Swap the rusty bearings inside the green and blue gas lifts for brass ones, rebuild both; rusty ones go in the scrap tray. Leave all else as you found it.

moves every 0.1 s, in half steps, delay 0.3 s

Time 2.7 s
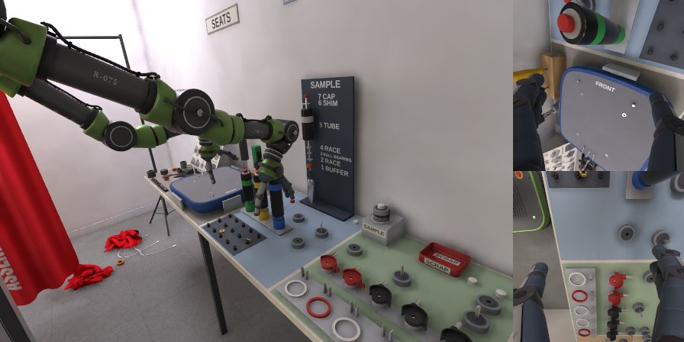C520 R502602450500600500577500564126t500425646i512574647m488574647e456516405 L451599539537588531433548444126t500575645i512426647m488426647e376536476

R495496495 L498498498
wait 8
R494498497502498498500t500501500i500499500m500499500 L496498497500500498500t500499500i500501500m500501500
R494504501505490497500t500509500i500491500m500491500 L487498495496496491500t500491500i500509500m500509500
R493512505509478494500t500512500i500488500m500488500 L475496493490492480500t500488500i500512500m500512500
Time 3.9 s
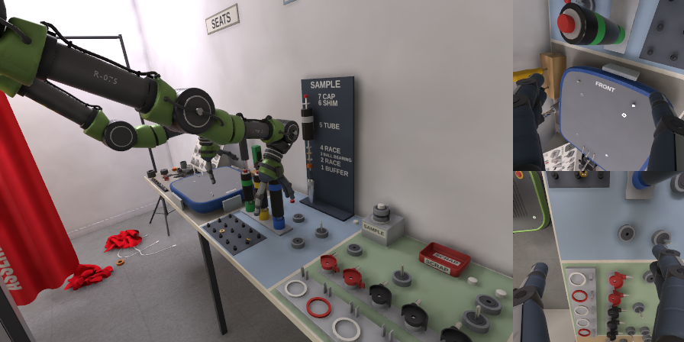C520 R502602450500600500577500564126t500425646i512574647m488574647e456516405 L451599539537588530432548444126t500575645i512426647m488426647e376536476

R486518508512460492500t500511499i500489499m500489499 L456494485480486466500t500489500i500511500m500511500
R478522510514444492500t500510499i500490499m500490499 L441488478475482452500t500489500i500511500m500511500
R465518512514430492500t500511500i500489500m500489500 L426482471469478441500t500489500i500511500m500511500
R458512514512424492500t500512500i500488500m500488500 L419476464466478436500t500489500i500511500m500511500
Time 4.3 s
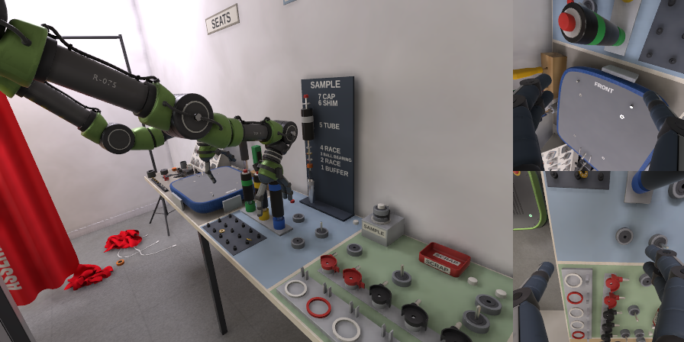C520 R502603450501600502574498567115t500433646i512565647m488565647e455518405 L450599538539587530435549442116t500567646i512434647m488434647e373538475

R454500517510420492500t500512500i500488499m500488499 L416472459464478434500t500497500i500502500m500502500
R451488521506420491500t500512495i500488494m500488494 L415470457462478435500t500482499i500513500m500513500
R446474526504420491500t500512490i500487489m500487489 L415470457462476435500t500496500i500504500m500504500
R441462531502420492500t500513485i500487486m500487486 L415470457459476437500t500498500i500502500m500502500
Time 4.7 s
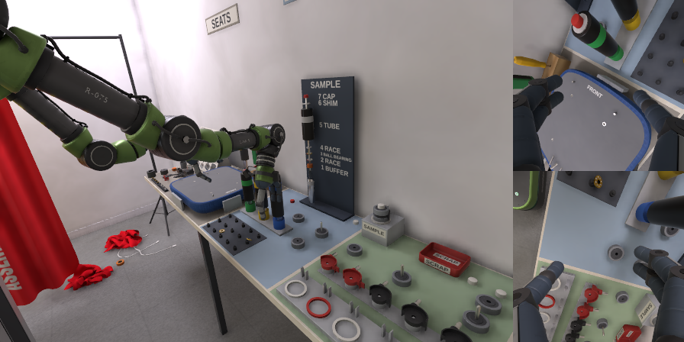C520 R497607453503599511542489590084t500449645i512550647m488550647e446529401 L439596533563574521461554426087t500552646i512449647m488449647e357549469

R435446540500420492500t500512489i500489490m500489490 L412470458459476437500t500505500i500498500m500498500
R429432551500420492500t500511493i500490494m500490494 L410470462457476439500
R423420562500422492500t500510497i500491498m500491498 L407468463457476439500
R419414570498426491500t500511499i500489499m500489499 L405466467459476437500
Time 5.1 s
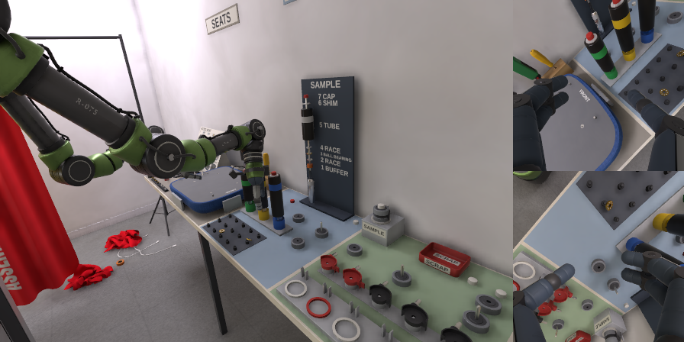C520 R489603458502599515498485599050t500465634i512532634m488532634e436538399 L426591526583552518490545411076t500546646i512453647m488453647e340557458

R414412573497430495500t500504498i500498499m500498499 L404460469463476438500
R414414577496434497500t500511494i500492496m500492496 L405460473467476441500
R413416581496436497500t500501500i500499500m500499500 L419462478473480450500
R416418585496438497500t500510496i500492498m500492498 L436470481479484459500
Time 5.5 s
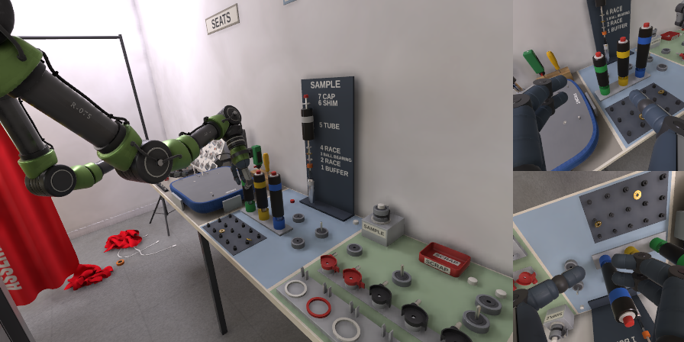C520 R476590468500599514456487589026t500478629i512521630m488521630e427541400 L411585521594526521515523404078t500548646i512453647m488453647e330560446

R417422592499438496500t500499503i500500502m500500502 L462480488489490475500
R418426596501436494500t500504499i500496499m500496499 L481490492
R420428598501436494500t500510494i500491496m500491496
R418430598501434494500t500497502i500501501m500501501 L499498496500500498500
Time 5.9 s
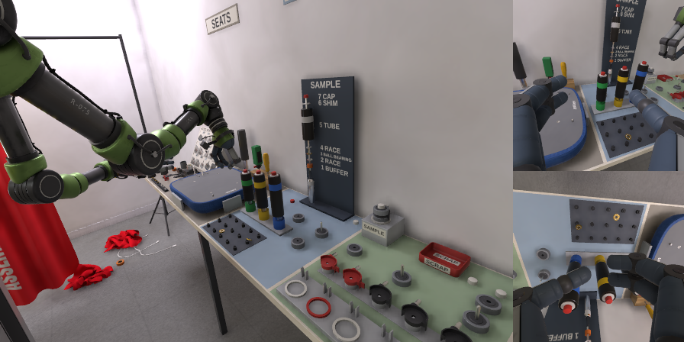C520 R462577482497599511427490568014t500485626i512516629m488516629e421538407 L399579518596503529529502404078t500548646i512453647m488453647e327561435

R414432597499434494500i500504503m500504503
R410434594498432491500
R407434592496432491500
R403436589494430491500t500499501
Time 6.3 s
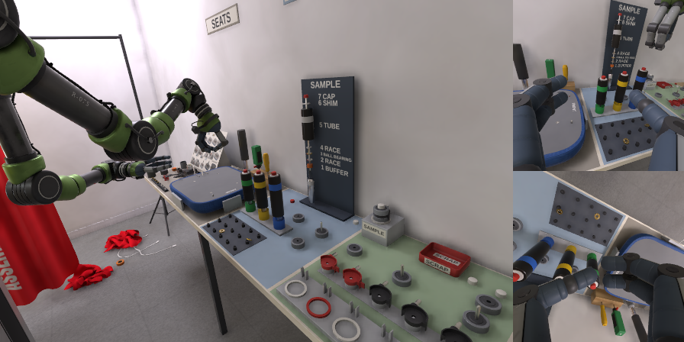C520 R449566498496599510408493538008t500488626i512513628m488513628e415531416 L397578518595501530530500405078t500548646i512453647m488453647e327561433

R401440587494430491500
R403444579492430488500
R416454563494440491500
R436464545494454491500
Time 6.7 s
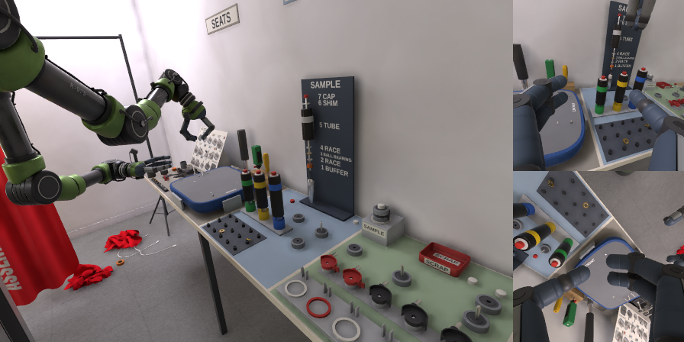C520 R434556513498600506400498500018t500482629i512517631m488517631e408522425 L397578518595500530530500405078t500548646i512453647m488453647e327561433

R460478525497472495500
hold
hold
hold
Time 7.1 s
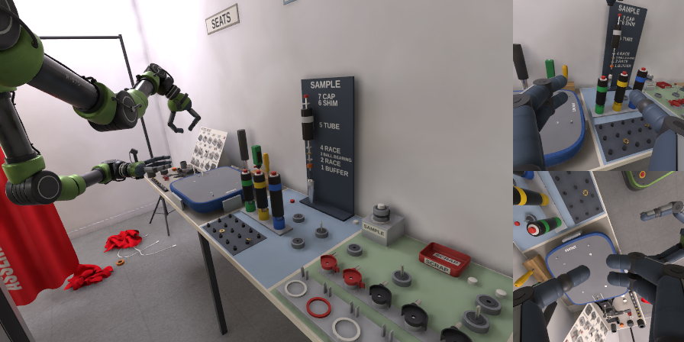C520 R421549524503600501405503468018t500482629i512517631m488517631e401513432 L397578518595500530530500405078t500548646i512453647m488453647e327561433

hold
hold
hold
hold
R499496494 L499496496
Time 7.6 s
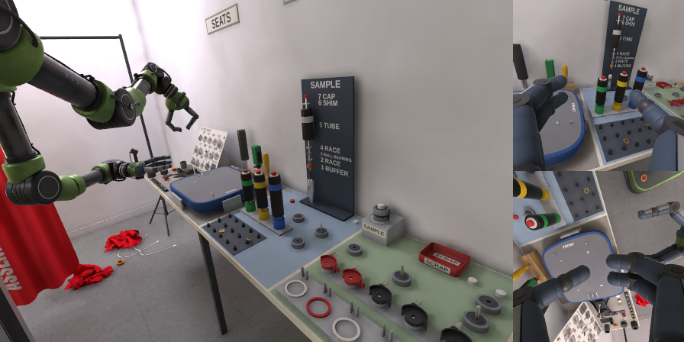C520 R420548525503600501406503465018t500482629i512517631m488517631e399511433 L397578517595500530530500405078t500548646i512453647m488453647e327561433

hold
L499496494
hold
hold
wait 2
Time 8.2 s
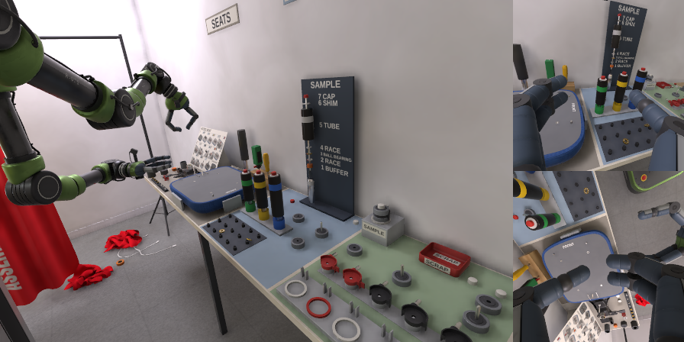C520 R420548524503600501406503465018t500482629i512517631m488517631e399512433 L397578517595500530530500405078t500548646i512453647m488453647e326561433

B505496501
B515489503
B527481505
B536474507
B544468508
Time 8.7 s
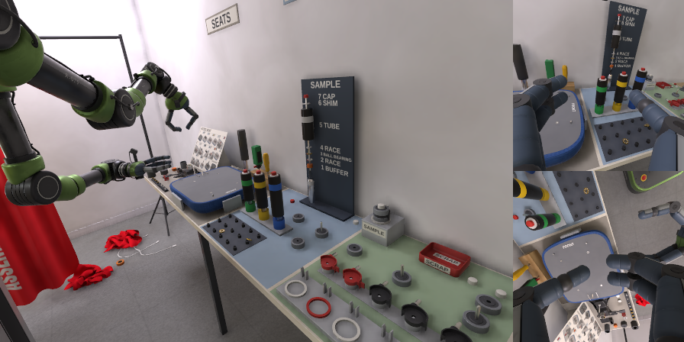C520 R420548524503600501406503465018t500482629i512517631m488517631e400512433 L397578517595500530530500405078t500548646i512453647m488453647e327561433

R511502498 B550464509
B553462509
B553461510
B551463510
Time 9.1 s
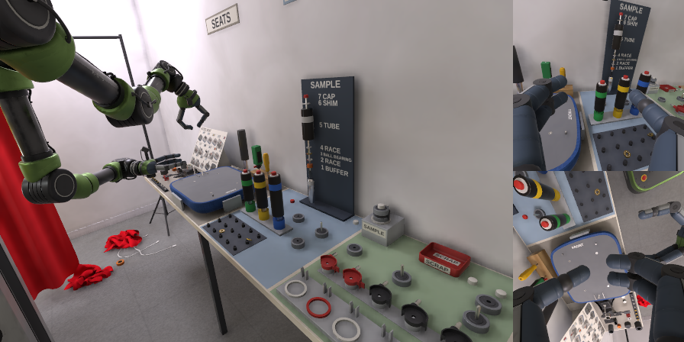C520 R434548527503600501407503463018t500482629i512517631m488517631e416512435 L411578519595500532532500405078t500548646i512453647m488453647e343561433

B547466509
B540471507
B532477506
B522484504
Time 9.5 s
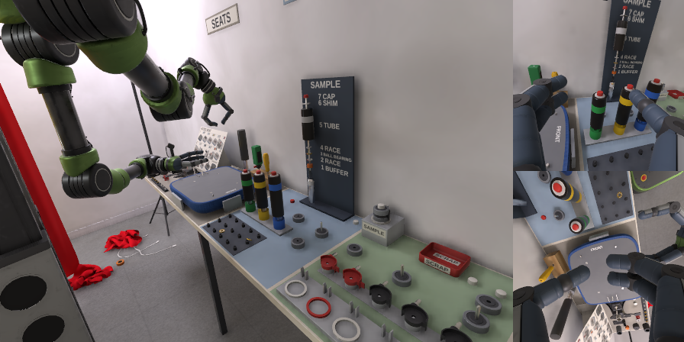C520 R458548531503600501408503460018t500482629i512517631m488517631e441512439 L436578523594501535535500406078t500548646i512453647m488453647e369561435

B511492502
hold
hold
L494498499
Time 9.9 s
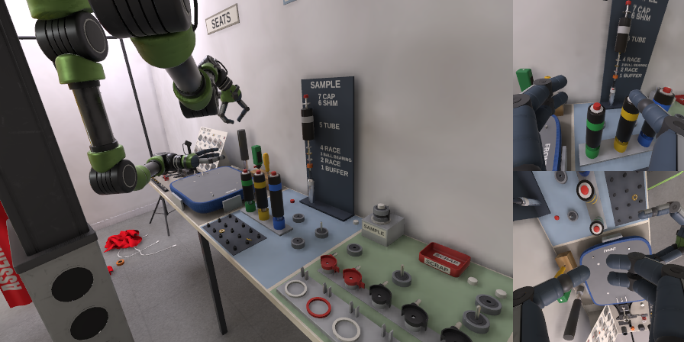C520 R473548535502600501409503459018t500482629i512517631m488517631e457512442 L451578526593501536536500407078t500548646i512453647m488453647e385561437

hold
hold
hold
hold
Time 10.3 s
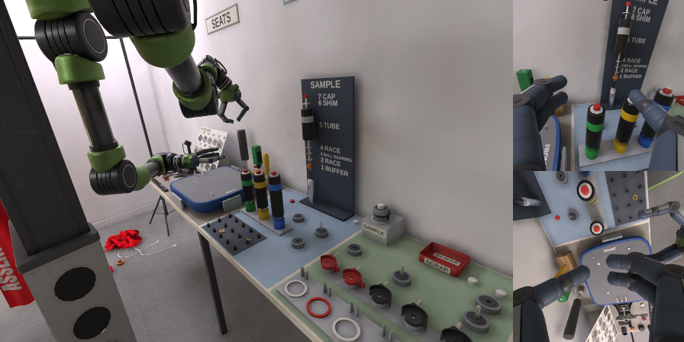C520 R471547534503600501409504459018t500482629i512517631m488517631e458512442 L449578526593500537537500407078t500548646i512453647m488453647e386561437

hold
hold
hold
hold
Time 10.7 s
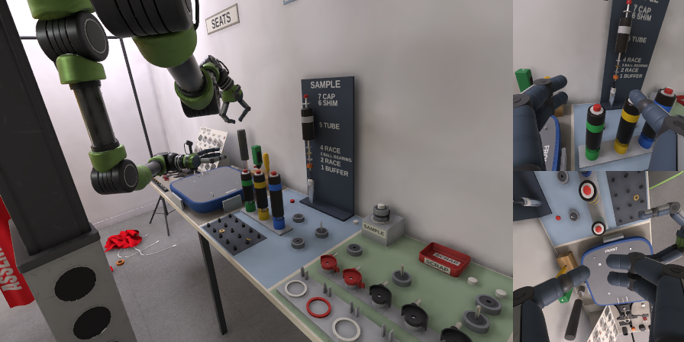C520 R474548535503600501409503459018t500482629i512517631m488517631e459512442 L451578526593501537537500407078t500548646i512453647m488453647e386561437

hold
hold
R501502496 L501502496
R499512496e500512502 L499512496e500514502
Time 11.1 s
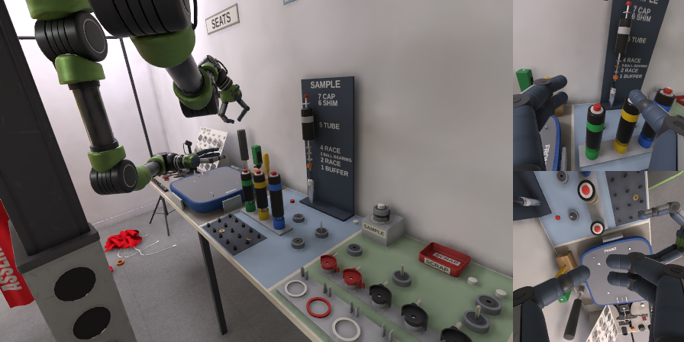C520 R472548535503600501409503459018t500482629i512517631m488517631e458512442 L450578526593500537537500407078t500548646i512453647m488453647e386561437

R497528495e500528502 L499528496e500532502
R499546496e500544502 L498546498e500548502
R499560496e500554500 L500560498e501554504
R500566498e500556500 L500566498e501556506
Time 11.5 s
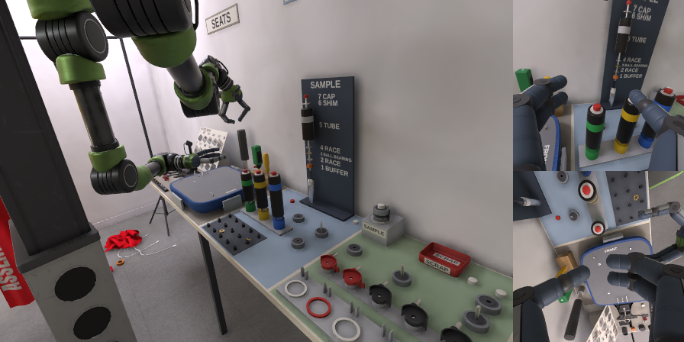C520 R473548535503600501409503459018t500482629i512517631m488517631e458512442 L451579526593500537537500407078t500548646i512453647m488453647e386561437

R501562496e500556500 L500562498e501556504
R501556496e500554502 L501558496e499556504
R499552496e500552502 L499554496e500556502
R499552496e500552502 L499554496e500556502
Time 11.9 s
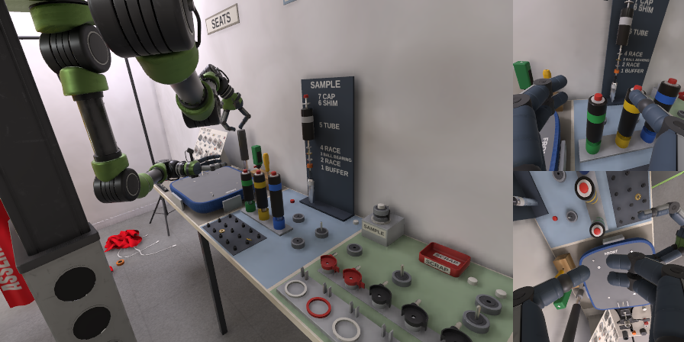C520 R473557535503600501409503459018t500482629i512517631m488517631e458521442 L450587526593500537537500407078t500548646i512453647m488453647e386569438

R499552496e500552502 L498552498e500556502
R501554496e502552502 L500554498e499556504
R500554498e502552502 L500552498e500556502
R500554498e502552502 L500554498e500556502
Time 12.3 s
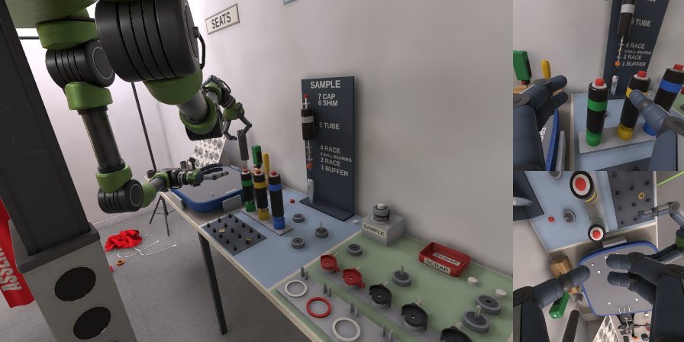C520 R473567534503600501409503459018t500482629i512517631m488517631e458530442 L450597526593500537537500407078t500548646i512453647m488453647e386578438

R501554496e500552502 L501554496e500556502
R501552496e500552502 L501552496e500556502
R501544496e502550502 L501544496e500556500
R501530496e501538504 L498528498e500546500
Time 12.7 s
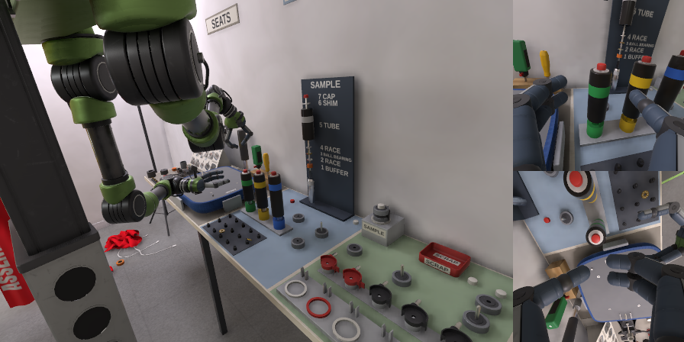C520 R473576535503600501409503459018t500482629i512517631m488517631e458539442 L450606526593500537537500407078t500548646i512453647m488453647e386587438

L498514498
hold
R499498496
hold
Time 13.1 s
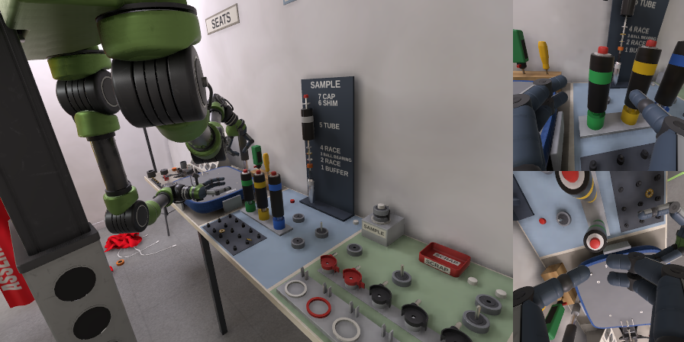C520 R473583535503600501409503459018t500482629i512517631m488517631e458547442 L450614526593500537537500407078t500548646i512453647m488453647e386596437

hold
hold
R507516497 L522502504t500497500i500503500m500503500
R515534497 L543506508t500496500i500504500m500504500
R519548496 L572510516t500496500
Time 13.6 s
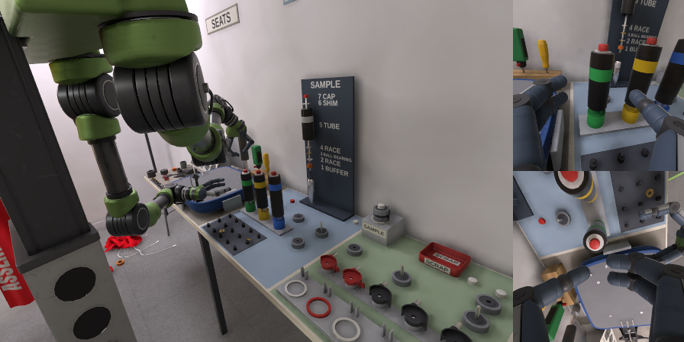C520 R473584534503600501409503459018t500482629i512517631m488517631e458548442 L450614526593500537537500407078t500548646i512453647m488453647e386597437

R517548497 L588514521t500495500i500504500m500504500
R511534496 L591510526t500495500i500504500m500504500
R505518497 L583508524t500495500i500505500m500505500
L571502522t500496499i500503499m500503499
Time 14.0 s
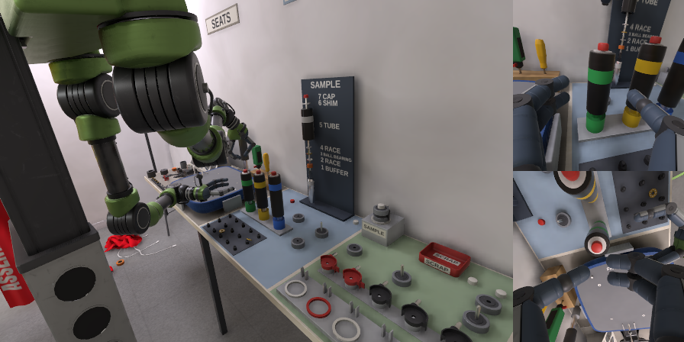C520 R474588535503600501409503459018t500482629i512517631m488517631e459549441 L456615527593500537537500407072t500545646i512456647m488456647e386597439

L558500517t500485497i500511498m500511498
L538498512t500495500i500504500m500504500
Lt500503501i500499501m500499501
Lt500508502i500496501m500496501
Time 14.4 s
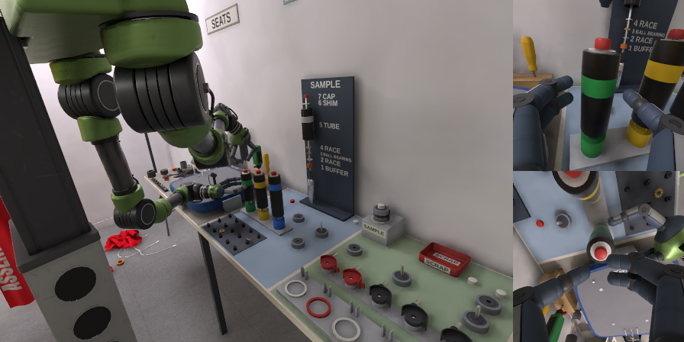C520 R476593535503600501409503459018t500482629i512517631m488517631e460551441 L470617532593500537537500407061t500539646i512461647m488461647e388597447

Lt500505500i500497500m500497500
hold
hold
Lt500491500i500509500m500509500
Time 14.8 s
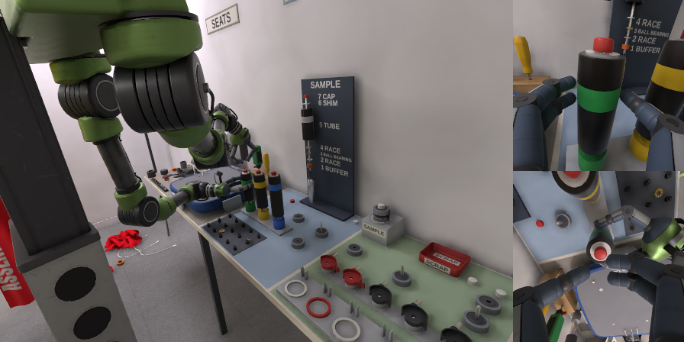C520 R476593535503600501409503459018t500482629i512517631m488517631e460551441 L474617534593500537537500407057t500537646i512463647m488463647e389597450

Lt500488500i500512500m500512500
Lt500488500i500512500m500512500
Lt500496499i500503499m500503499
Lt500481494i500514496m500514496
Lt500467485i500526491m500526491
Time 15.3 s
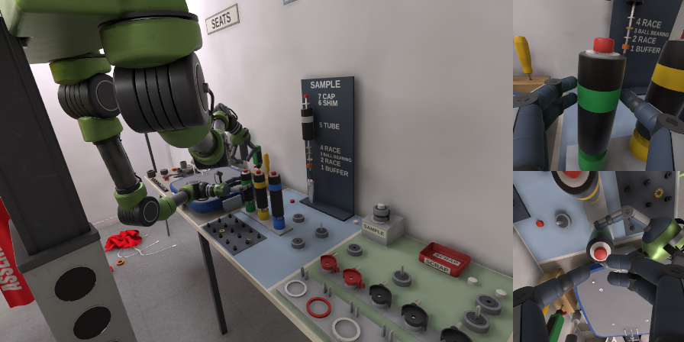C520 R476593534503600501409503459018t500482629i512517631m488517631e460551441 L474617534593500537537500407047t500532645i512468647m488468647e389597450

Lt500461480i500532488m500532488
Lt500462481
Lt500462482i500534487m500534487
hold
hold
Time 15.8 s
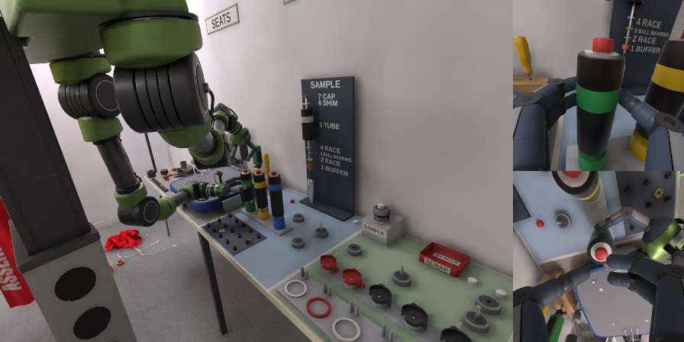C520 R476593534503600501409503459018t500482629i512517631m488517631e460551441 L474617534593500537537500407041t500528644i512470646m488470646e389597450

R498514498
R498532498
R498550498
R498558498
R498552498
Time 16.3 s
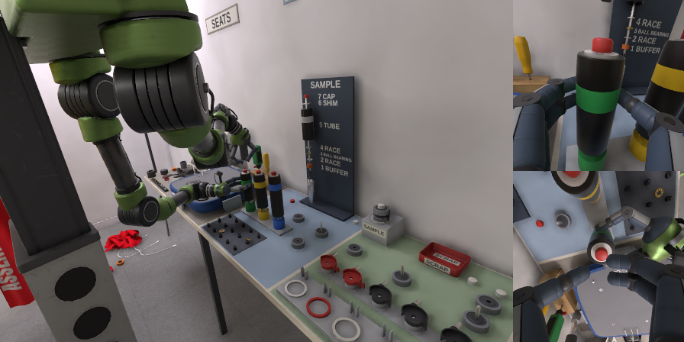C520 R476594535503600501409503459018t500482629i512517631m488517631e460551441 L474617534593500537537500407041t500528644i512470646m488470646e389597450

R499540496
R499522496
R499510496
hold
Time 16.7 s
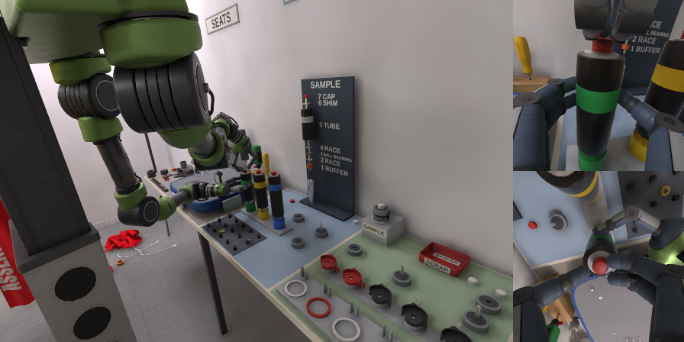C520 R475602535503600501409503459018t500482629i512517631m488517631e460552440 L474617534593500537537500407041t500528644i512470646m488470646e389597450

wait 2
Rt500505500i500495500m500495500
hold
Rt500501500m500495500
Rt500501499i500501500m500501500
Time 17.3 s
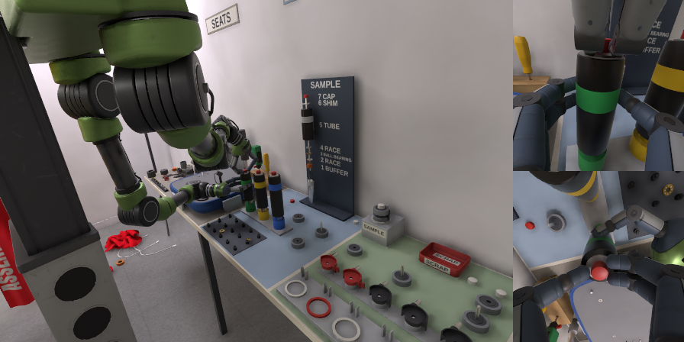C520 R475604535503600501409503459018t500482629i512517630m488517630e460552440 L474617534593500537537500407041t500528644i512470646m488470646e389597450

Rt500511493i500494496m500494496
Rt500520486i500487493m500487493
Rt500524480i500482489m500482489
hold
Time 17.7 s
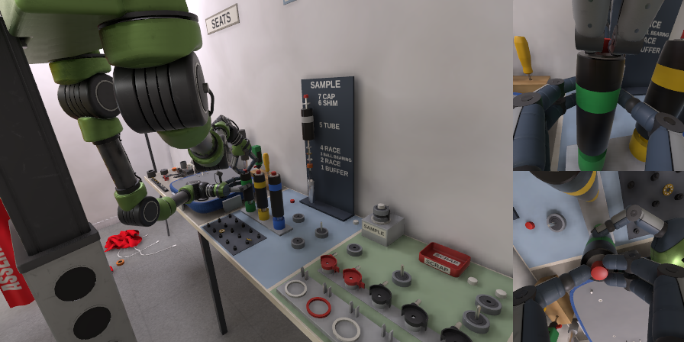C520 R475604535503600501409503459013t500484630i512514630m488513630e460552440 L474617534593500537537500407041t500528644i512470646m488470646e389597450

Ri500483490
R499496496500500500500t500523482m500484491
Ri500484491
hold
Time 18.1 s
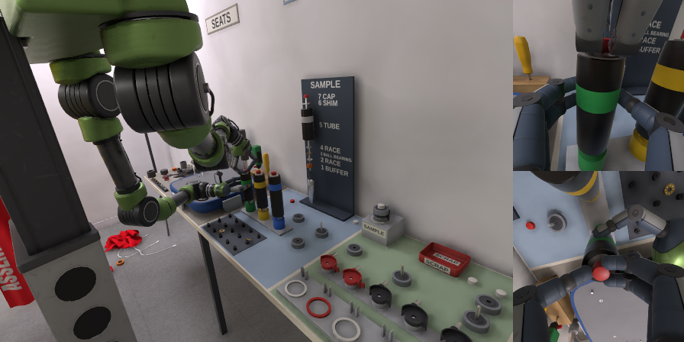C520 R475605535503600501409504459009t500486628i512512629m488512629e460552440 L474617534593500537537500407041t500528644i512470646m488470646e389597450

R499494496
R499488496t500522483m500485491
R499480496
R498474498
R498468498
R498464498
R498456498t500521484i500485490
R499454496t500516489i500486492m500486492
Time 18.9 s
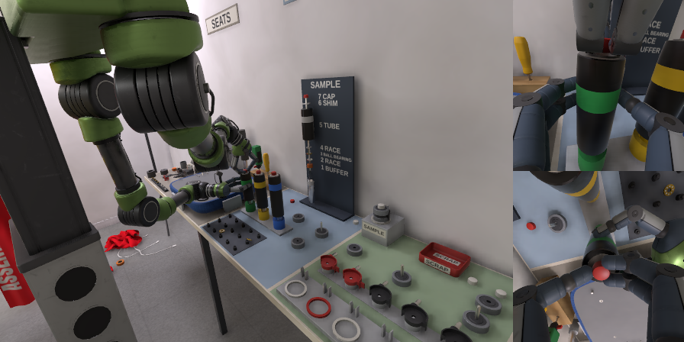C520 R475605535503600501409504459009t500486629i512512629m488512629e460552440 L474617534593500537537500407041t500528644i512470646m488470646e389597450

R499462496t500514492
R500458498t500514492i500484490m500484490
R500462498
hold
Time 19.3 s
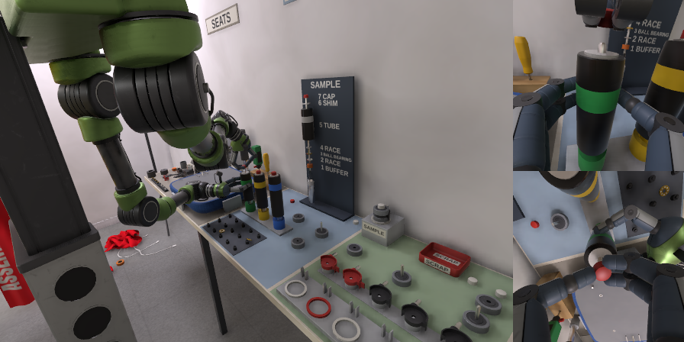C520 R475599535503600501409504459006t500489625i512513630m488513630e459552440 L474617534593500537537500407041t500528644i512470646m488470646e389597450

R499486496
hold
hold
hold
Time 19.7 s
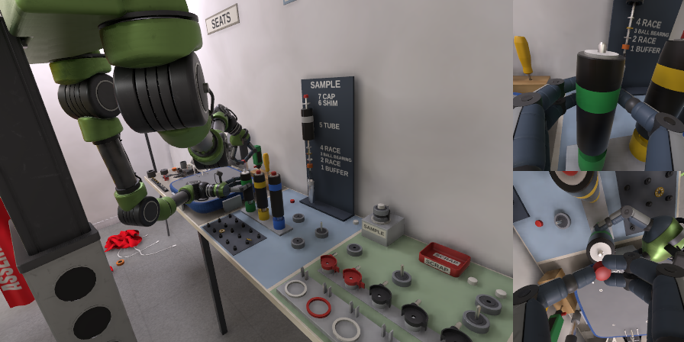C520 R475593535503600501409503459006t500489626i512513630m488512630e460551441 L474617534593500537537500407041t500528644i512470646m488470646e389597450

R497490483t500514493
R492484466 L499496496
R488492435 L499486496t500463483i500535486m500535486
R486506407 L499474496
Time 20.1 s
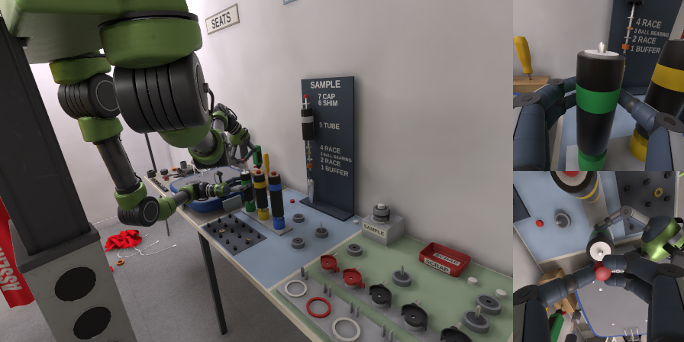C520 R475593535503600501409503459006t500489626i512513630m488512630e459550441 L474617534593500537537500407041t500528644i512470646m488470646e389597450

R488526384t500514491i500486491m500486491 L500454498
R492540372500498500500 L500438498
R499550367m500487491 L499416496
R505556369498498500500 L499398496
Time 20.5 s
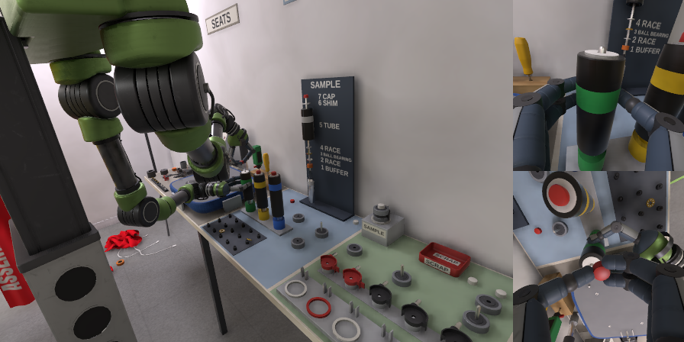C520 R474592527503600502409503459007t500488628i512512630m488512630e459559435 L474616534593501537537500407041t500528644i512470646m488470646e389597449

R511560372498498500500t500514492i500487492 L501386496
R516564375498498500500 L500380498
R520568376498496500500 L500380498
R522570378 L498382498
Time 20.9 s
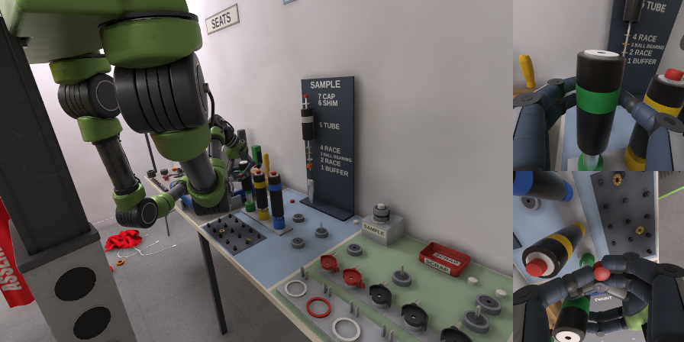C520 R473600504503600502409504458007t500488627i512512630m488512630e459577418 L474602534593501537537500407041t500528644i512470646m488470646e389597448

R525574381 L493394505
R527576385500498500500 L482412517
R530582390500498500500 L461442541
R531586394 L443468564
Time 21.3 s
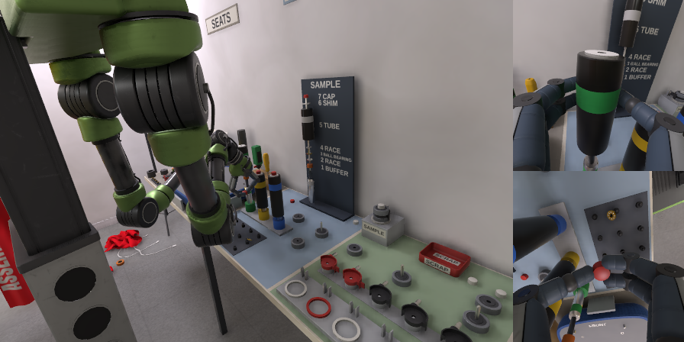C520 R477611485503600501410504456007t500488628i512512630m488512629e461588399 L474584534593501537537500407041t500528644i512470646m488470646e389597448

R532592400500498500500 L429486584
R531596406 L421494592
R528602420500498500500 L418494594
R523606435 L421496591
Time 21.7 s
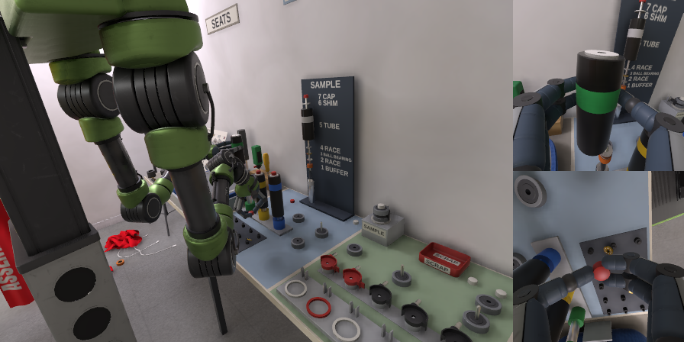C520 R482624468503600502411504455007t500488628i512512630m488512629e462595379 L468575541593501536536500407041t500528644i512470646m488470646e390596454

R517594456 L432496576
R509578473 L448496559
R505558487 L469496535500500500500
R502548492 L485496515
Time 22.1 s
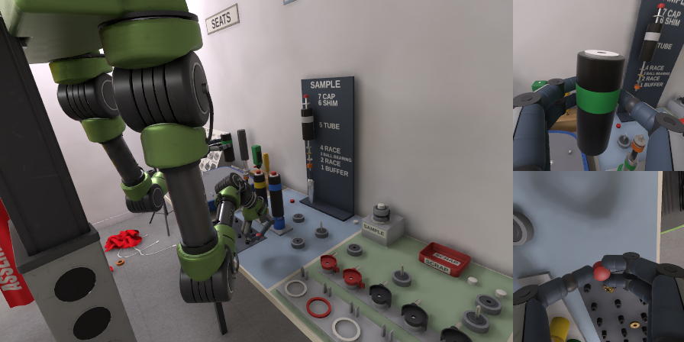C520 R486641456503600501411503455007t500488628i512512630m488512629e462597362 L455574556593500536536500407041t500528644i512470646m488470646e389593467

R501538496
R500530498
R498518498
R498508498
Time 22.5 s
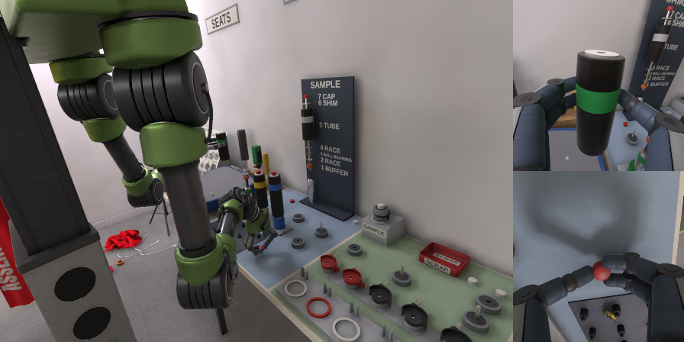C520 R487651454503600501411503454007t500488628i512512630m488512629e462597358 L450575563593500536536500407041t500528644i512470646m488470646e387591474

hold
hold
hold
Rt500511494i500490494m500490495
